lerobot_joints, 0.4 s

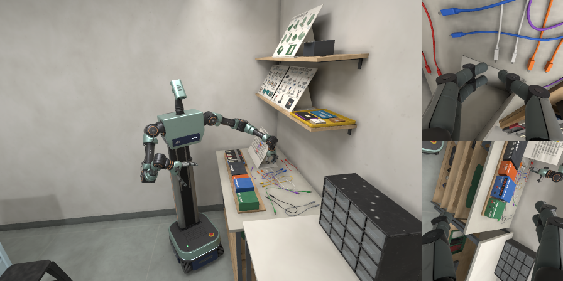R joints 16 18 121 77 -110 -53, 424 -114 1104, 0 76 -65, -9 64 76, 126, tips 0 -75 146, 12 74 147, -12 74 147. L joints -10 69 78 57 -87 73, 319 675 908, -23 20 -95, -15 -97 -17, 16, tips 0 17 145, 12 -16 146, -12 -16 146. Torso joints 789. Base. Camera 1614 -542 1800, -84 42 -35, 47 88 -8
{"right_j1.pos": 16.0, "right_j2.pos": 18.1, "right_j3.pos": 120.8, "right_j4.pos": 77.1, "right_j5.pos": -109.5, "right_j6.pos": -52.6, "right_grip.pos": 100, "right_thumb_x.pos": 0.0, "right_thumb_y.pos": -74.9, "right_thumb_z.pos": 145.6, "right_index_x.pos": 11.5, "right_index_y.pos": 73.7, "right_index_z.pos": 146.7, "right_middle_x.pos": -11.5, "right_middle_y.pos": 73.7, "right_middle_z.pos": 146.7, "left_j1.pos": -9.7, "left_j2.pos": 68.8, "left_j3.pos": 77.6, "left_j4.pos": 57.1, "left_j5.pos": -87.1, "left_j6.pos": 72.6, "left_grip.pos": 12, "left_thumb_x.pos": 0.0, "left_thumb_y.pos": 17.0, "left_thumb_z.pos": 145.3, "left_index_x.pos": 11.5, "left_index_y.pos": -15.8, "left_index_z.pos": 146.3, "left_middle_x.pos": -11.5, "left_middle_y.pos": -15.8, "left_middle_z.pos": 146.5, "t1.pos": 788.5, "forward.pos": 0.0, "left.pos": 0.0, "turn_left.pos": 0.0}

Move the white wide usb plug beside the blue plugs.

{"right_j1.pos": 16.0, "right_j2.pos": 18.0, "right_j3.pos": 120.8, "right_j4.pos": 77.0, "right_j5.pos": -109.6, "right_j6.pos": -52.6, "right_grip.pos": 100, "right_thumb_x.pos": 0.0, "right_thumb_y.pos": -74.9, "right_thumb_z.pos": 145.6, "right_index_x.pos": 11.5, "right_index_y.pos": 73.6, "right_index_z.pos": 146.8, "right_middle_x.pos": -11.5, "right_middle_y.pos": 73.6, "right_middle_z.pos": 146.8, "left_j1.pos": -8.3, "left_j2.pos": 66.9, "left_j3.pos": 76.6, "left_j4.pos": 54.7, "left_j5.pos": -87.4, "left_j6.pos": 71.6, "left_grip.pos": 13, "left_thumb_x.pos": 0.0, "left_thumb_y.pos": 17.6, "left_thumb_z.pos": 145.7, "left_index_x.pos": 11.5, "left_index_y.pos": -16.5, "left_index_z.pos": 146.8, "left_middle_x.pos": -11.5, "left_middle_y.pos": -16.4, "left_middle_z.pos": 146.7, "t1.pos": 788.4, "forward.pos": 0.2, "left.pos": 0.0, "turn_left.pos": 0.0}
